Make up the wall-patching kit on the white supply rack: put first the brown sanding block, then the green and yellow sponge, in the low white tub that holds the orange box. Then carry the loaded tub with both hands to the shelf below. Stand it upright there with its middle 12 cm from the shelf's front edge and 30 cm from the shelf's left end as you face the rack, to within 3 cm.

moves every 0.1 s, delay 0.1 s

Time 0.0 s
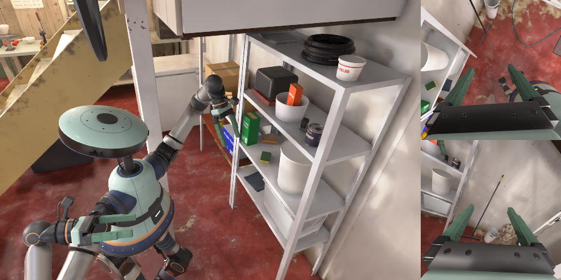C537 R452656359598507518519457412080e393714313 L526655456531590470436496423080e492648527

hold
L504502506500498499500
L509504516500494497500
L516507529500490494500
L521509539499486493500
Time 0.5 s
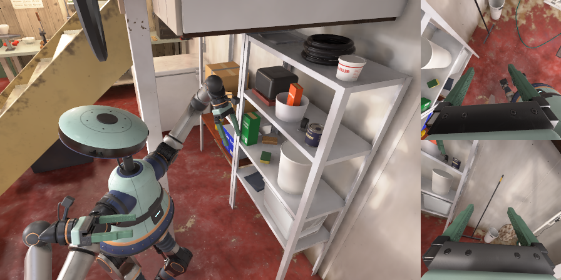C537 R452656359598507518519457412080e393714313 L528657461535589472441498419080e491649529

L524510544499484492500e501525524
L526510547500483491500e500526523
L526511547500483491500e501528521
L524511546500483491500e501528518
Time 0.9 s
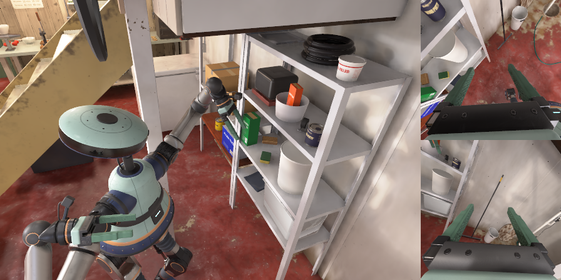C537 R452656359598507518519457412080e394714313 L539661481552583482462503407080e491659539

L525511548500482491500e499528517
L525510548500483491500e500528514
L524510547500483491500
L524510546500483491500
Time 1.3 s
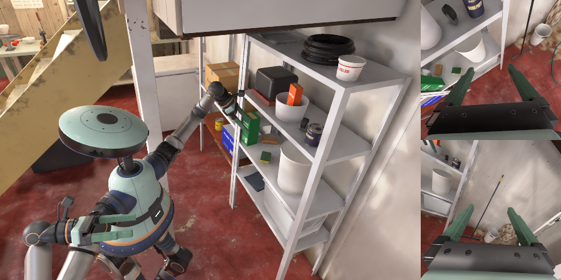C537 R452656359598507518519457412080e393714313 L550666502566575497488506401080e491672547

L524510548500483491500
L524510548500483491500
L524510548500483491500
L523510548501483491500
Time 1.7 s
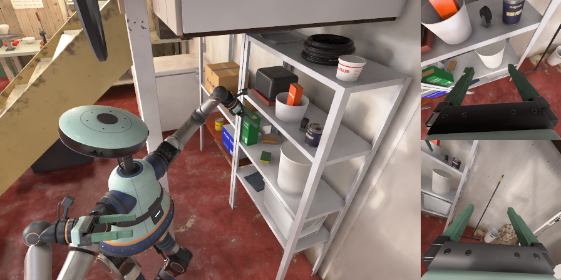C537 R452656359598507518519457412080e393714313 L561670523574566514515505401080e489684552

L522510547501483491500
L521510545500484491500
L518508538500486493500
L513506529500490495500
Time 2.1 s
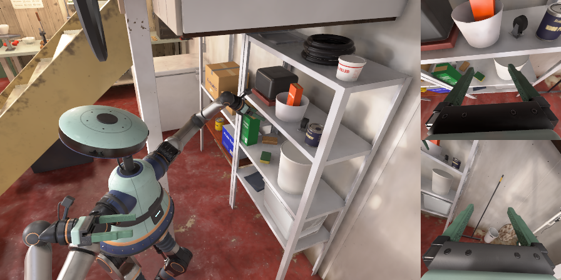C537 R452656359598507518519457412080e393714313 L570675543576556533539502408080e487692554

L507503516500494496500
L503501506
hold
hold
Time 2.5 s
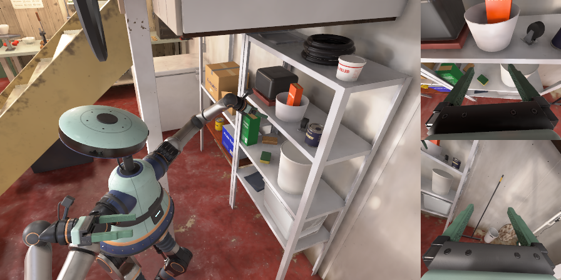C537 R452656359598507518519457412080e393714313 L573676549575553539546500411080e486695555

hold
R500498500 L500498500
R500492500e500492500 L500492500e500492500
R500484500e501484500 L499484500e500483500
R500478500e500477500 L499477500e500477500
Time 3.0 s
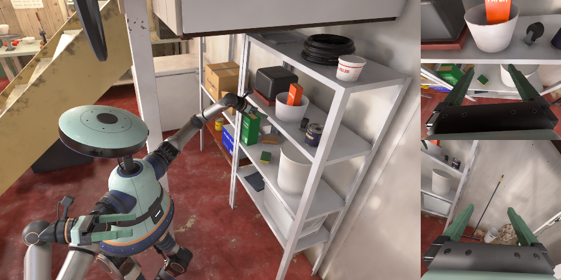C537 R452654359598507518519457412080e393712313 L573674549575553539546500411080e486693555

R500474500e496474500 L500474500e501475499
R500473500e495473500 L501474500e502475499
R500477500e499477500 L500477500e501477500
R500480500e502480500 L500480500e500479500
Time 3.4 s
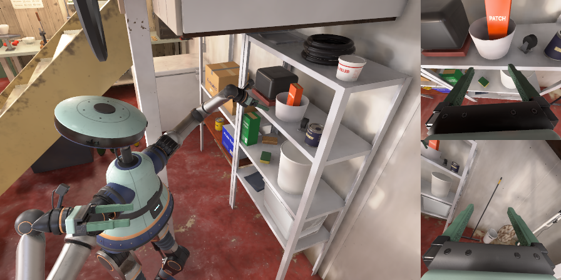C537 R452643359598507518519457412080e392701313 L573663549575553539546500411080e487682555

R500479500e501480500 L500480500e500479500
R500478500e500478500 L500478500e500478500
R500480500e502480500 L500479500e500479500
R500485500e505486500 L500485500e498483501
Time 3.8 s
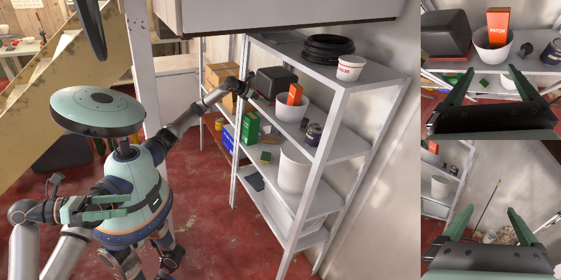C537 R452634359598507518519457412080e392691313 L573654549575553539546500411080e487673555

R500492500e505493500 L500493500e498491501
R500498500
hold
hold
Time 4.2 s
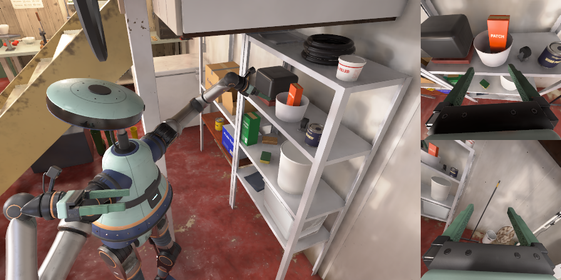C537 R452630359598507518519457412080e394687313 L573650549575553539546500411080e486668555

hold
L509498503501503498500
L520497506502506496500
L530498510502508494500
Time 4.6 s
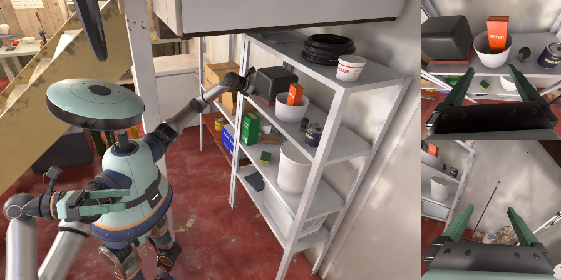C537 R452630359598507518519457412080e394687313 L575649549577552538544500410080e486669555

L537497512503510492500
L539496513503511491500
L536496512503511492500
L530496509503509493500
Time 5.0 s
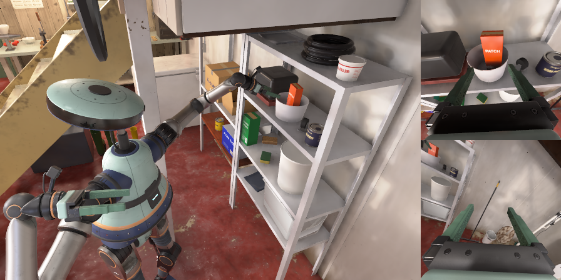C537 R452630359598507518519457412080e393687313 L588648554585544530534499406080e486669555

L520497506502506495500
L510498503501503497500
hold
hold
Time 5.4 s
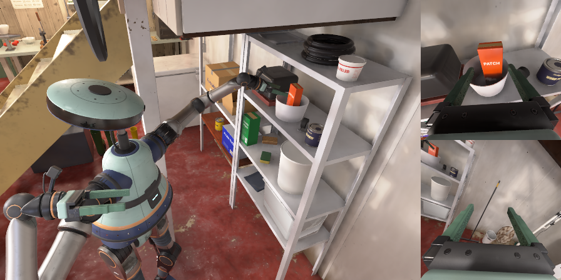C537 R452630359598507518519457412080e393687313 L599647557591535521522500403080e487668554

L509500502500500499500
L518500504500501498500
L522500504
L523500504501501499500
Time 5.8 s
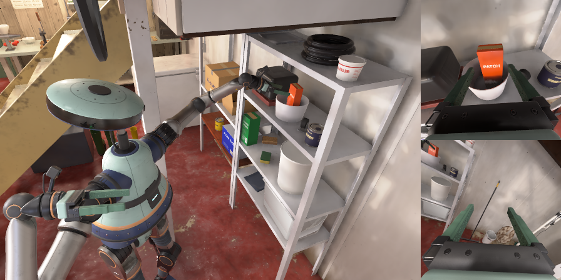C537 R452630359598507518519457412080e393687313 L603647558592533520522500402080e489667554

L523500504501502498500
L523501505e509485491
L523500505500501498500e513485489
L523498505501501498500e515487486
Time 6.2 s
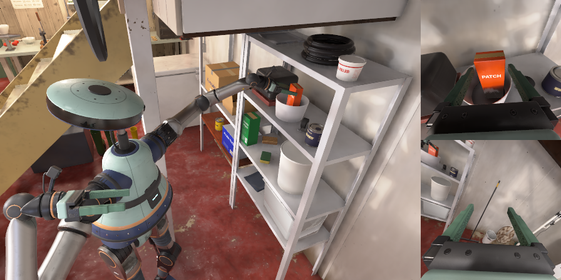C537 R452630359598507518519457412080e394687313 L613647560593532519520500402080e494661550

L521501504501501498500e513490487
L518500504
L510500502
hold
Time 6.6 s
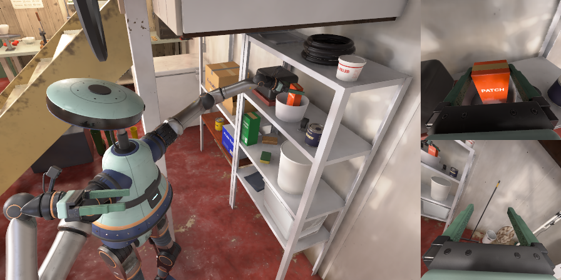C537 R452630359598507518519457412080e394687313 L623647562594529518518500402080e500656544

hold
hold
L500500501500500500460
L500500500500500500460
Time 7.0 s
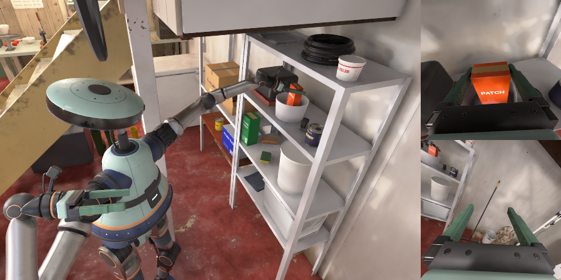C537 R452630359598507518519457412080e394687313 L623647562594529518518500402080e500655543

L500500500500500500460
L500500500500500500460
L500501500500500500490
L500501500500500500490
L500501500500500500490
hold
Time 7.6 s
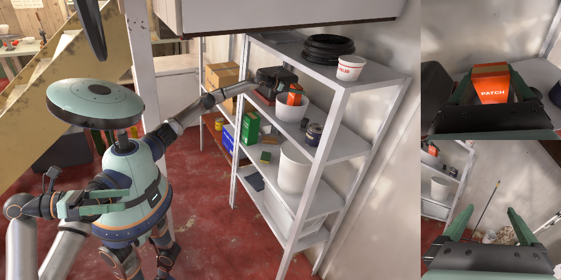C537 R452630359598507518519457412080e394687313 L623647562594529518518500402069e500655543

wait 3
L496499501500500497500
L492497501501501494500
L490496502501501492500
L490495501501501492500
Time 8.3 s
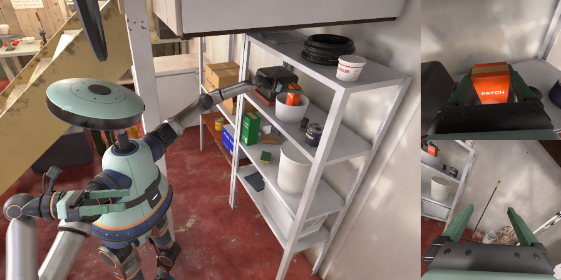C537 R452630359598507518519457412080e394687313 L621646562596523517518500402069e498658546

L490494500501501492500
L489492499502500492500
L486488500502500491500
L484484500501501490500
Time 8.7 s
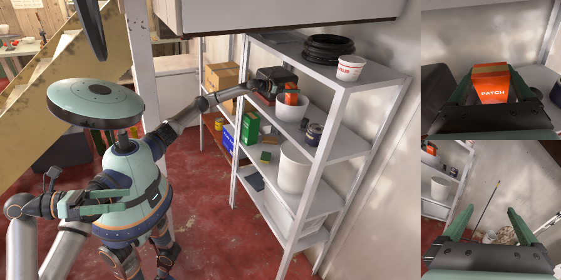C537 R452630359598507518519457412080e394687313 L616644563598512518518500402069e492664551

L482480501501501490500
L482477501502500490500
L481474501502500490500
L481473501502500490500
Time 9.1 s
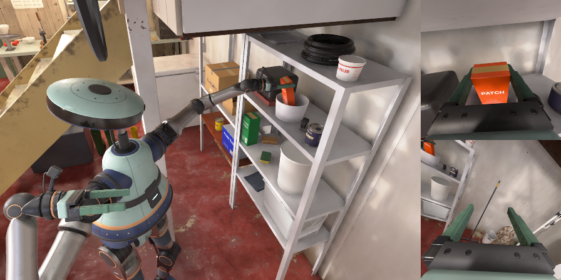C537 R452630359598507518519457412080e394687313 L609636563598497517517500402069e486670555

L482469500501500493500
L483468499500500496500
L480469497501500497500
L473474496501499498500
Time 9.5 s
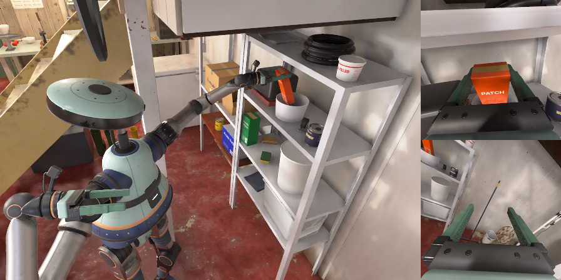C537 R452630359598507518519457412080e394687313 L601623563598488517517500402069e484672556

L462486493500497500500e491515503
L454499489499495501500e487525504
L459516483498493505500
L469530477496491509500
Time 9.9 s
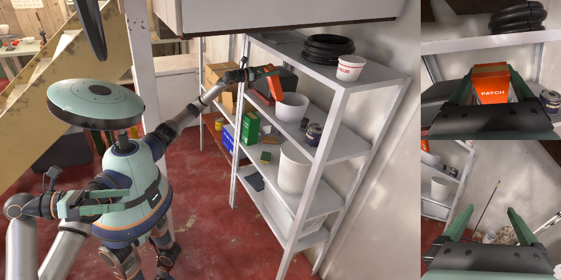C537 R452630359598507518519457412080e393687313 L586618560597488522522500402069e480678558

L477539475496490511500
L483540475496490512500
L489533480496492510500
L492525485497494507500
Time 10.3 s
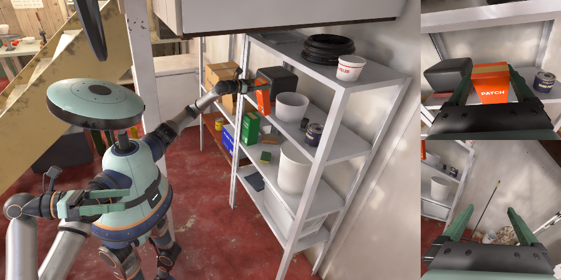C537 R452630359598507518519457412080e394687313 L574635549593507537537500407069e477681558

L496514492499497504500
hold
L500500500
hold
hold
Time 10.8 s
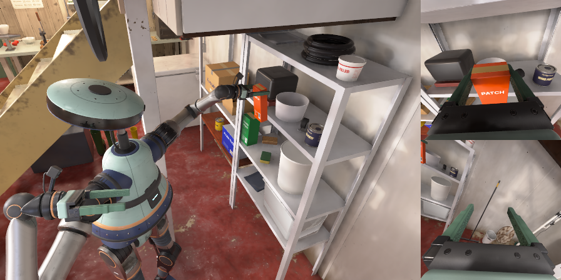C537 R452630359598507518519457412080e394687313 L572640546591512540540500409069e478680558

R500502500 L500501500
R500505500e499505500 L500505500e502506499
R500509500e498509500 L500509500e502511499
R500512500e499512500 L500511500e502513499
R499515500e500515500 L499514500e501515500
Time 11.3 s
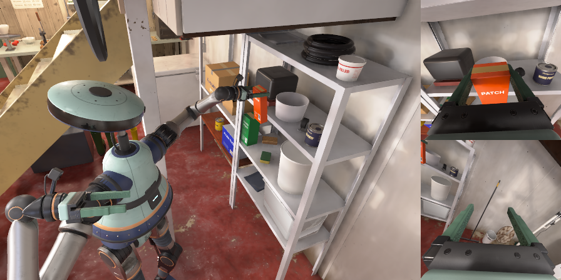C537 R452632359598507518519457412080e393690313 L572642546591512540540500409069e478683558

R499519499e500519500 L499518500e500519500
R500522499e501522500 L500522500e500521500
R500525500e503526500 L500525500e499523500
R500526500e504526501 L500525499e498523500
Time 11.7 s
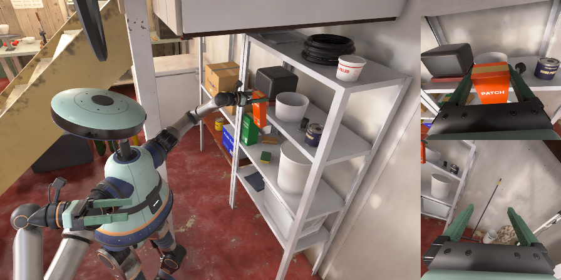C537 R452639359598507518519457412080e394698313 L572649546591512540540500409069e478691558

R499524500e502524501 L499522499e499521500
R500520499e500519500 L499518499e500518500
R500519500e499518500 L500518500e501519500
R500520500e500520500 L500520500e501520500
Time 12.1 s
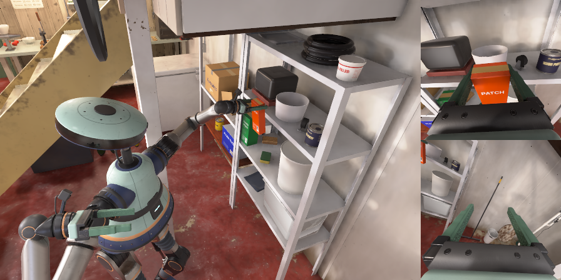C537 R452651359598507518519457412080e395708313 L572661546591512540541500409069e477701558

R500519500e499519500 L500518500e501519500
R499520500e500520500 L499519500e501519500
R499521499e501521500 L499520500e501520500
R500522500e501522500 L500522499e501522500
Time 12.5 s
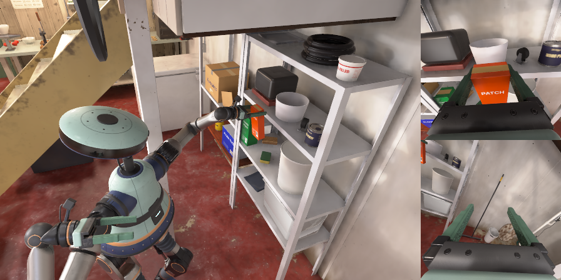C537 R452659359598507518519457412080e395717313 L572670546591512540541500409069e477710558

R500521500e499520500 L500519499e501520500
R500521500e499521500 L500520500e501521500
R499520499e499520500 L500519500e501520500
R500521500e499521500 L499520500e501521500
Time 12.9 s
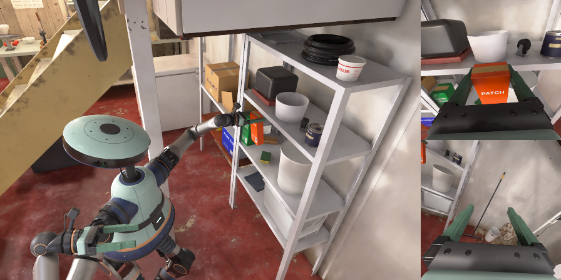C537 R452668359598507518519457412080e395727313 L572678546591512540541500409069e477719558

R500523500e500523500 L499522500e500522500
R500523500e500523500 L500522500e500522500
R500523500e501523500 L500522500e500522500
R500521500e499521500 L500520500e501521500
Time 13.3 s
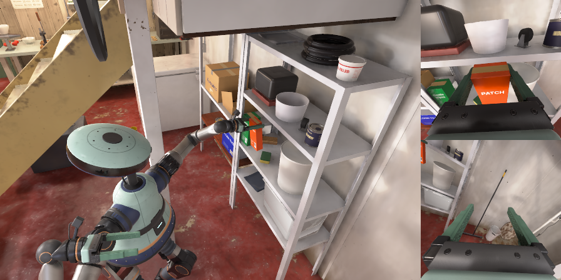C537 R452679359598507518519457412080e395737313 L572689546591512540541500409069e477729558

R499520499e499520500 L499519500e501520500
R499522499e499522500 L499521500e501521500
R500523500e501523500 L500523499e500523500
R500523500e500522500 L500522500e501522500
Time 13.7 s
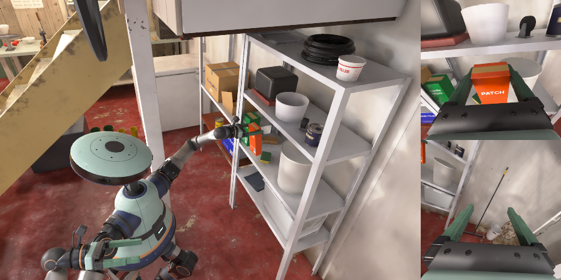C537 R452688359598507518519457412080e395746313 L572699546591512540541500409069e477738558

R500523500e500522500 L500522500e501522500
R500522500e500522500 L500521500e501522500
R500521500e499521500 L500521500e501521500
R499522500e499522500 L499521500e501521500
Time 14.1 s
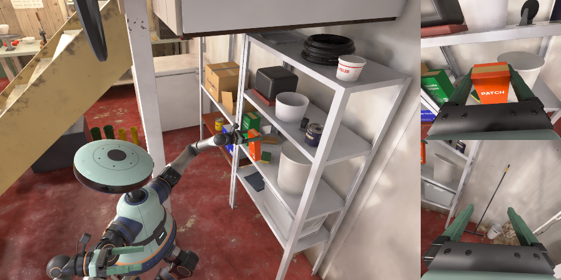C537 R452698359598507518519457412080e395756313 L572709546591512540541500409069e477749558

R499523500e500523500 L499521499e501522500
R500522500e500522500 L500521499e501521500
R500521500e499521500 L500521500e501521500
R500519499e497519500 L500518500e502520499
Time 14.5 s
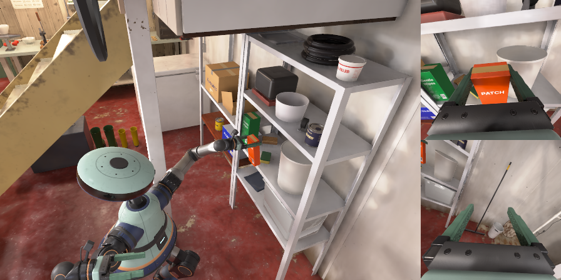C537 R452708359598507518519457412080e395766313 L572718546591512540541500409069e477758558

R500516499e495516500 L500515500e503518499
R500513500e496512499 L499512500e502514499
R500508501e499508500 L499508500e502509501
R499505500e500506500 L500505500
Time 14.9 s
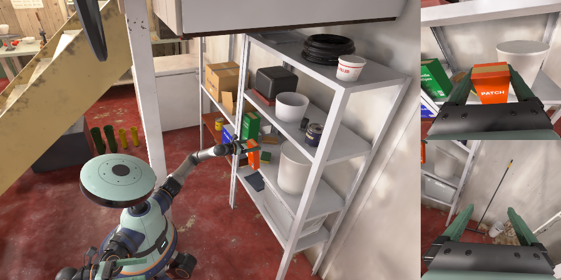C537 R452715359598507518519457412080e393773313 L572725546591512540540500409069e478766558

hold
hold
hold
L507504504
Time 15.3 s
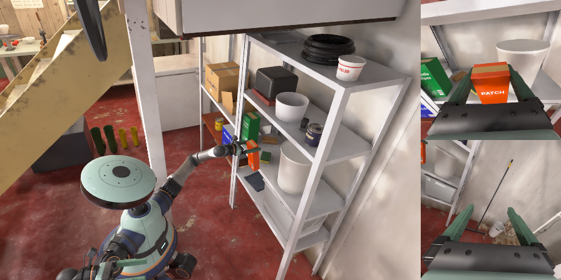C537 R452716359598507518519457412080e393774313 L572727546591512540540500409069e478768558

L517510509
L526515514
R500500500 L531518516
L535520518
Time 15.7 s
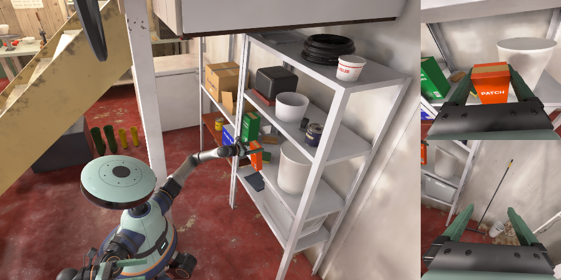C537 R452717359598507518519457412080e393774313 L579731550591512540541500409069e478768558

L535521518500501499500
L533521516
L529521514
L521518510
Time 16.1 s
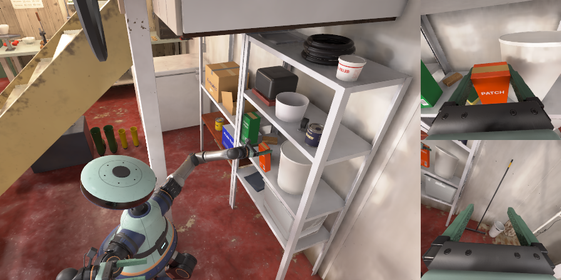C537 R452716359598507518519457412080e393774313 L592739557591511540540499408069e480765558

L514516506
L509513504
L507511502
L504505501
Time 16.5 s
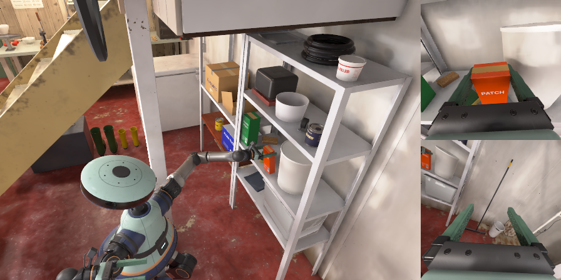C537 R452716359598507518519457412080e393774313 L601747561591511540540499408069e481763557

L501501500
hold
hold
L491505497499501503507
L482509493498501505500
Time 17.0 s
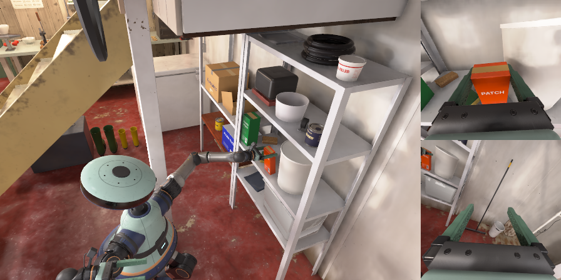C537 R452716359598507518519457412080e393774313 L602749562591511540540499408069e482763557

L476513491498500506500e488516503
L474516490498500507500
L473520490497500508500
L473523490497499509500
